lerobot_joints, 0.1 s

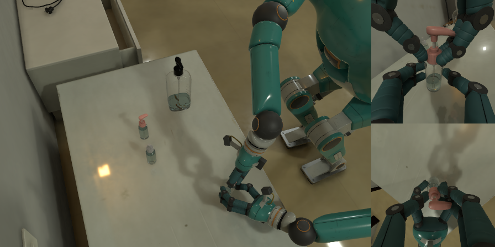R joints 147 0 -114 47 -72 59 43, 601 229 546, 30 7 -95, -78 -55 -29, 11, tips 0 -14 144, 12 16 146, -12 11 146. L joints 44 56 -8 88 133 -43 -20, 615 231 503, 51 -84 -20, -83 -43 -36, 29, tips 0 26 145, 12 -20 146, -12 -21 146. Torso joints 133. Camera 886 600 1455, -20 -55 -81, -94 35 0
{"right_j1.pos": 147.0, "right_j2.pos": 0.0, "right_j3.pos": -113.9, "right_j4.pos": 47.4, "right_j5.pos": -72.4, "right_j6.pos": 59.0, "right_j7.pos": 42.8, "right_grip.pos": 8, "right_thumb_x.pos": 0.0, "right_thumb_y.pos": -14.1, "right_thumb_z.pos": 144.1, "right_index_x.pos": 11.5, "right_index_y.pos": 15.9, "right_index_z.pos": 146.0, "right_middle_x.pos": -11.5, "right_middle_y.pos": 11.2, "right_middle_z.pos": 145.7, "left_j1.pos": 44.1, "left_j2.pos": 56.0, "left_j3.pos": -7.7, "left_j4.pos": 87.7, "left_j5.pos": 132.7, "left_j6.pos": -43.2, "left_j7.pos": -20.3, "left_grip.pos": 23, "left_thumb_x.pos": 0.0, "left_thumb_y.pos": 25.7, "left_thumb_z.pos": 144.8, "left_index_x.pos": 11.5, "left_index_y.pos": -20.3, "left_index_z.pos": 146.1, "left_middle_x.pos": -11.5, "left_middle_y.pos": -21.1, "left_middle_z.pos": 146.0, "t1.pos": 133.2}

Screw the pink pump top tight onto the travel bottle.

{"right_j1.pos": 147.0, "right_j2.pos": 0.0, "right_j3.pos": -113.9, "right_j4.pos": 47.5, "right_j5.pos": -72.4, "right_j6.pos": 59.0, "right_j7.pos": 42.8, "right_grip.pos": 0, "right_thumb_x.pos": 0.0, "right_thumb_y.pos": 14.3, "right_thumb_z.pos": 127.6, "right_index_x.pos": 11.5, "right_index_y.pos": -9.2, "right_index_z.pos": 134.9, "right_middle_x.pos": -11.5, "right_middle_y.pos": -11.7, "right_middle_z.pos": 134.7, "left_j1.pos": 45.0, "left_j2.pos": 52.0, "left_j3.pos": -5.3, "left_j4.pos": 82.4, "left_j5.pos": 136.1, "left_j6.pos": -49.8, "left_j7.pos": -24.7, "left_grip.pos": 24, "left_thumb_x.pos": 0.0, "left_thumb_y.pos": 25.0, "left_thumb_z.pos": 145.3, "left_index_x.pos": 11.5, "left_index_y.pos": -20.9, "left_index_z.pos": 145.8, "left_middle_x.pos": -11.5, "left_middle_y.pos": -21.7, "left_middle_z.pos": 145.9, "t1.pos": 133.2}
